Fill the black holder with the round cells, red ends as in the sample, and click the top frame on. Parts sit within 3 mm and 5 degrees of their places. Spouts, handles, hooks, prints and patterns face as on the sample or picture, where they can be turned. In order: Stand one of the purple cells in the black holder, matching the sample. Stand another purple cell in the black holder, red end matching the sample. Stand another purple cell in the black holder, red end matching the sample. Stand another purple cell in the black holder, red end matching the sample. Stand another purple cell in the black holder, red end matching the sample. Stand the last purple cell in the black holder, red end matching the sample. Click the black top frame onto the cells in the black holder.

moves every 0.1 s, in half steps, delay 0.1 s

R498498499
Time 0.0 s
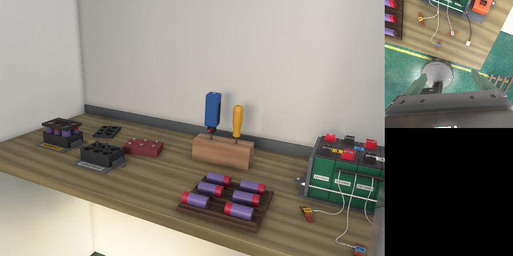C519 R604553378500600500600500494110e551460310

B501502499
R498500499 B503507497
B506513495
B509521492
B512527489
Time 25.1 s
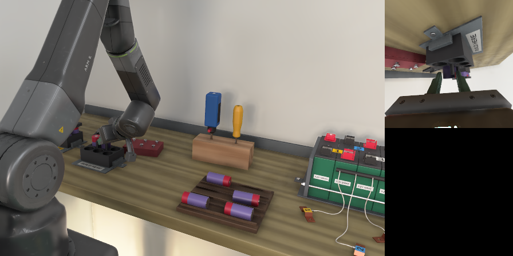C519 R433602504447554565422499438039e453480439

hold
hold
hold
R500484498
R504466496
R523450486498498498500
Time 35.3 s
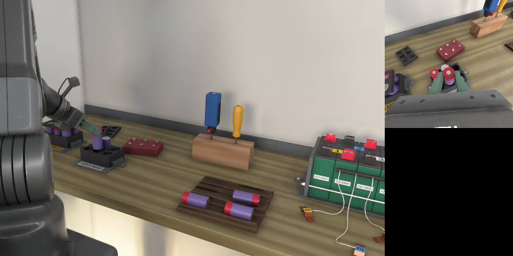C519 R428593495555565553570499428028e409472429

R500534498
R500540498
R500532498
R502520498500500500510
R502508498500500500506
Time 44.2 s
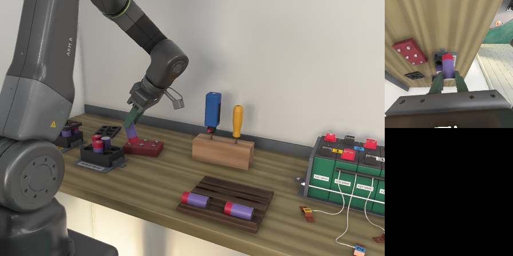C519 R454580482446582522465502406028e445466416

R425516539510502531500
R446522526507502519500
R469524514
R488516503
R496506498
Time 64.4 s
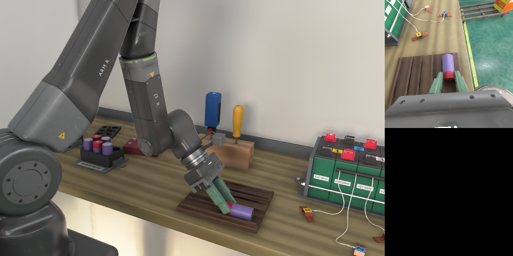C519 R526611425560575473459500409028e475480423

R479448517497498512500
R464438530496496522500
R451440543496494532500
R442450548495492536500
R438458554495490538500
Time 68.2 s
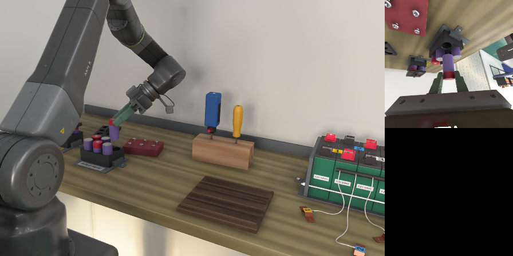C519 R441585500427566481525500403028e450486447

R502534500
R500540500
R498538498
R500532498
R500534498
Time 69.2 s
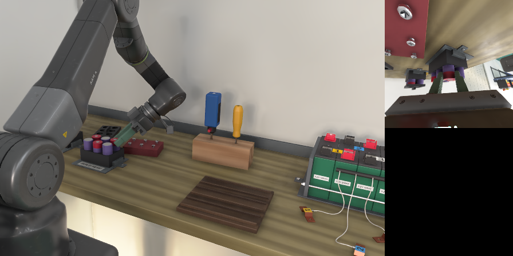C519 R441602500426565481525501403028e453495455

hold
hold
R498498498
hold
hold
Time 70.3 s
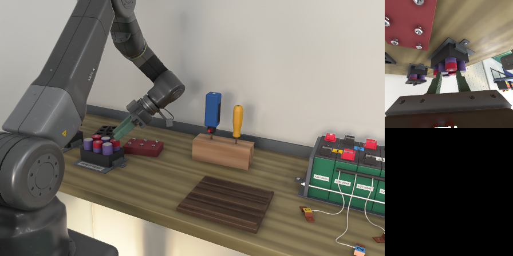C519 R440596503428567482527503404034e451492453

R480482551527482486500
R480490551529480484500
R482492551529478482500
R482496551527476482500
R482498551525476482500
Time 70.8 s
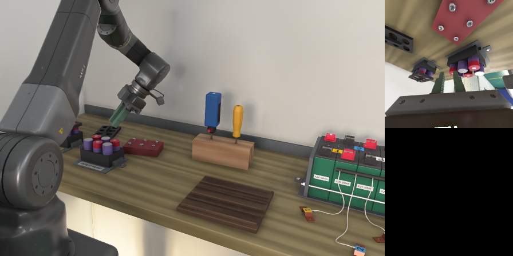C519 R435592517442580488546521414020e443490453

R480498551525476482500
R480498551525476482500
R482502551524474480500
R484502551522474479500
R482502551522474479500
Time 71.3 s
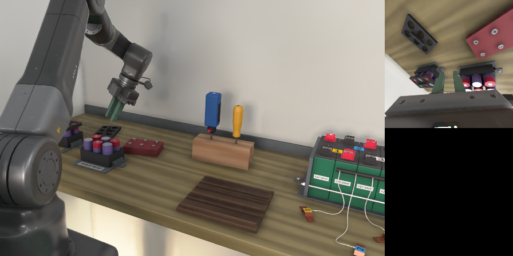C519 R430592532459591495569528433020e434491456

R482504549522474479500
R482506549520472479500
R482506551518472479500
R482508551516472477500
R482510549516472477500
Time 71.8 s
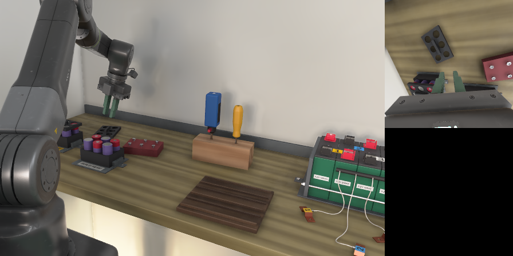C519 R425594546477597504588522458020e426496460

R482512549516472477500
R482514549514472477500
R484520549512472477500
R485524543510474477500
R490528531507482484500
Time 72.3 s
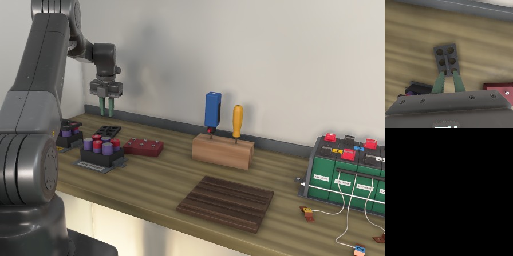C519 R421599560497599512599505485020e417505466

R493526520
R499516508502498498500
hold
hold
hold
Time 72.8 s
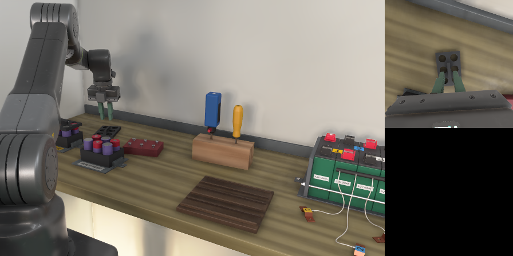C519 R419603564501599514600500492020e414511470

hold
hold
hold
R500496498
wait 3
R502510496
R502524496
R500540496
R500546496
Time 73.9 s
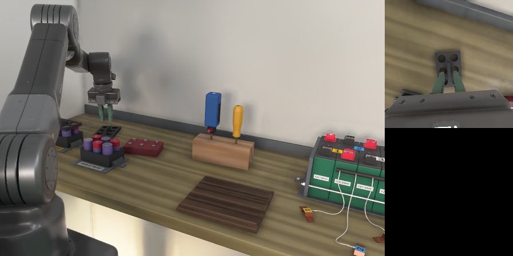C519 R419607564501599514600500491020e414512470

R500538498
R502520498
R502508498
hold
R500498498
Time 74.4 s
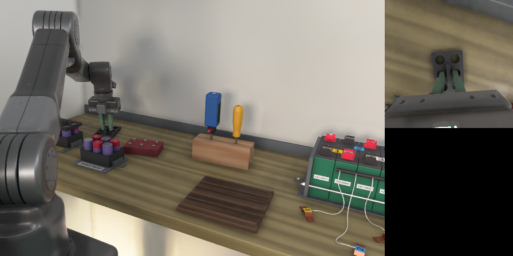C519 R419614564501599514600500491020e414515472

R500496498500500500479
hold
hold
hold
hold
hold
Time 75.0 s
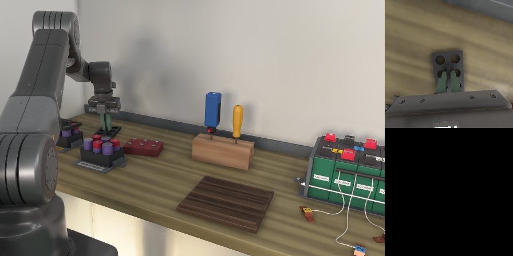C519 R419614564501599514600500491008e414516472

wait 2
R500486496
R501470492500496500500
R503450482498486500500
R506438472498474500500
R509438459498468500500
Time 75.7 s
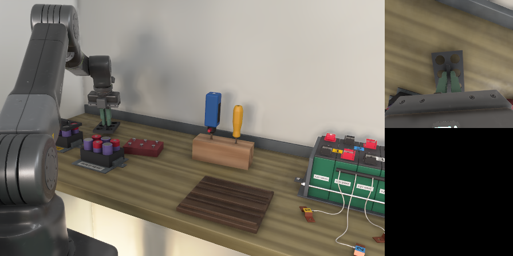C519 R420607562501599513600500499008e414512470

R510444449498464500500
R510452441498464500500
R513458437498464500500
R513464433498464500500
R513468429498464500500
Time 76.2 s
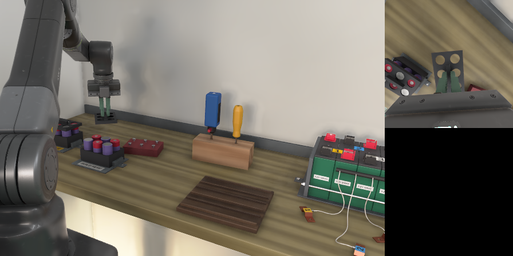C519 R422594547496599512595500532008e417495459

R511472427498464500500
R513476427498464500500
R513482427498464500500
R513486427500464502500
R513488425500464502500
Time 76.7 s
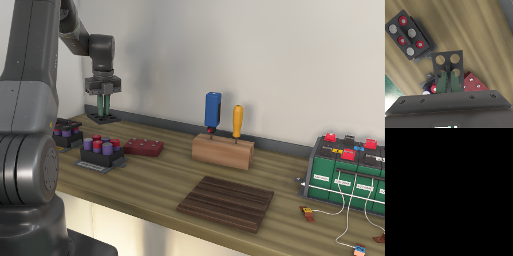C519 R425588528493599509579500562008e420482446

R516490423500464502500
R514496423500464502500
R513504425500464500500
R513512429502466500500
R511520433502470502500
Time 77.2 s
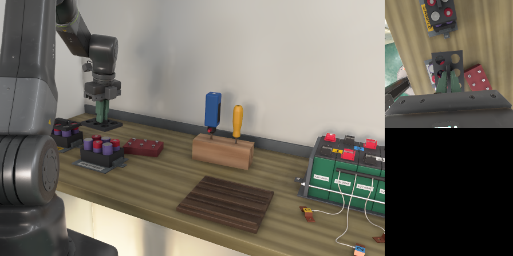C519 R429588508489599506554501584008e423473433

R507522452500482502500
R506522474500492500500
R503514490
R500504496
hold
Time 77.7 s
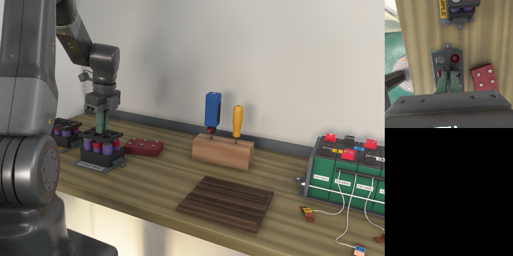C519 R430593500487599506543500590008e424471430

hold
R500504498
R502510500500502500500
R502514500
R500514498
R500512496502500500500
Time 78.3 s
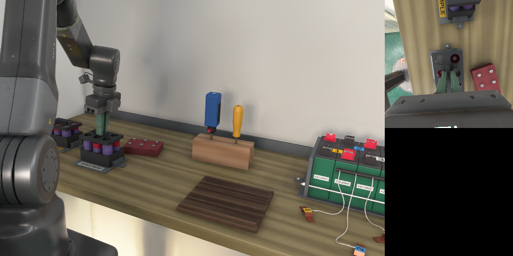C519 R431595500488599505544501590008e424472432

R500508498
R500510498
R500514498
R500518498
R498524498
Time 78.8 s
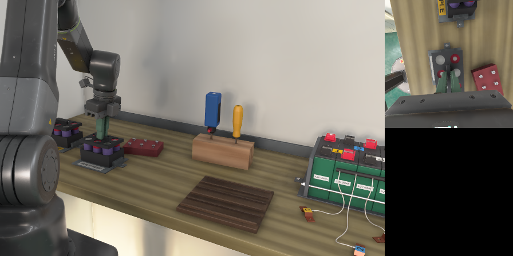C519 R431598500487599506544500590008e424473433

R498530500
R498534500
hold
hold
R498532498
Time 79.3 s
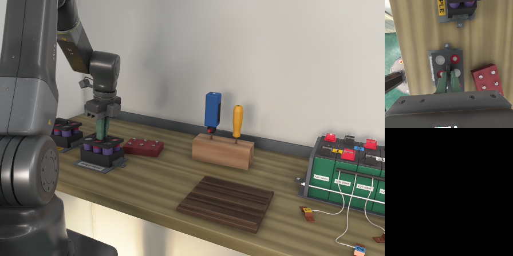C519 R431598500487599507544499590009e424473434

hold
R498530498
R498520498
R500510498
R500502498
R500496498
R500494498
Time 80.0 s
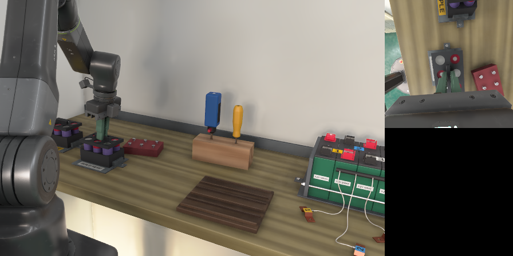C519 R431598500487599507544500590008e424473433

hold
hold
R500494498500500498516
hold
hold
hold
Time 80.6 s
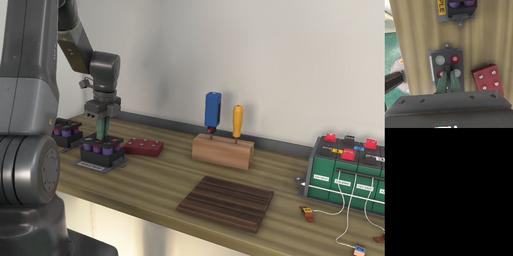C519 R431598500487599507544500590008e424473433

R500496496498500500500
hold
R502496498500500500516
R500488498
R500474498
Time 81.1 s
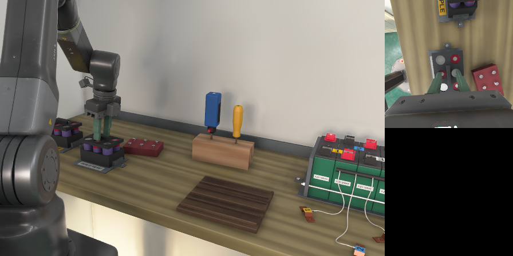C519 R431598500488599506544500590040e424473433

R500456498
R500440498
R500430496
R500428496
R500432498
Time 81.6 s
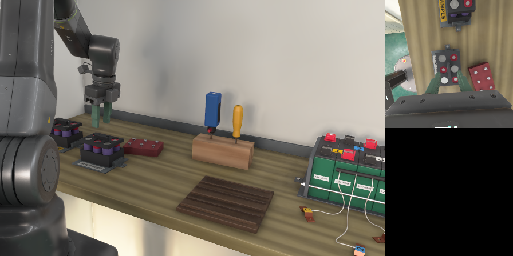C519 R431585500488599506544500590040e425468425

R500446498
R500466498
R502482498
hold
hold
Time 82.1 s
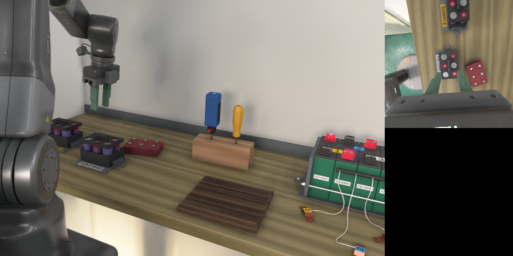C519 R431573500488599506544500590040e425465419

hold
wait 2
R498500498
hold
R500500498
hold
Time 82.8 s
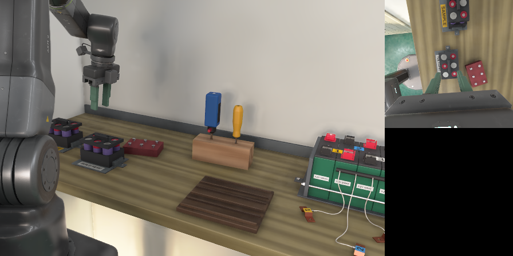C519 R430573500488599506544500590040e425465419

hold
hold
hold
hold
hold
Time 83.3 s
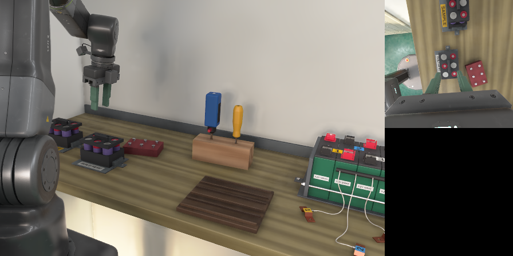C519 R431573500488599506544500590040e425465419

hold
hold
hold
hold
hold
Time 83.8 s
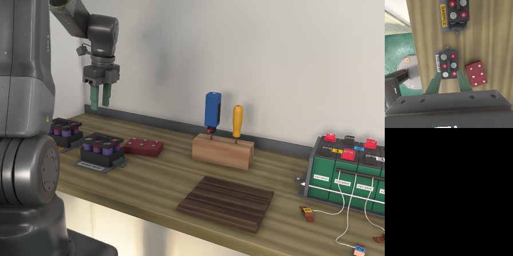C519 R431573500488599506544500590040e425465419

done
